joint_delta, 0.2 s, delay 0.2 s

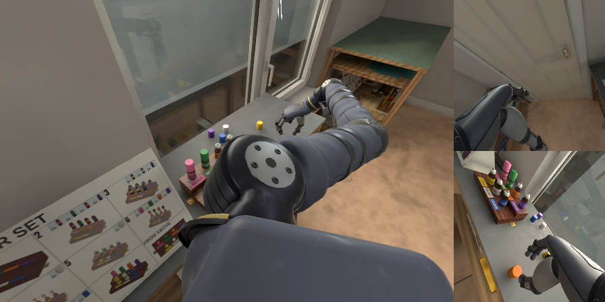R joints 110 139 -100 52 114 -83 -91, -41 -745 90, 1 1 -100, 100 2 1, 39, tips 15 20 124, 23 74 125, 6 74 126, -10 40 66, -21 39 60. L joints 104 67 -53 113 88 -108 43, 440 319 476, 0 0 -100, -100 0 0, 96, tips 15 12 123, 21 -106 124, 4 -106 125, -13 -107 122, -28 -104 102. Torso joints 710. Base. Head -77 46. Camera 68 -79 623, 16 -68 -72, -97 -22 0

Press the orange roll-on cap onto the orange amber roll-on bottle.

R530500478476487520491499t500500500i500500500m500500500r500500499l500500500 L500500500501500500500500 B500500500 E500500
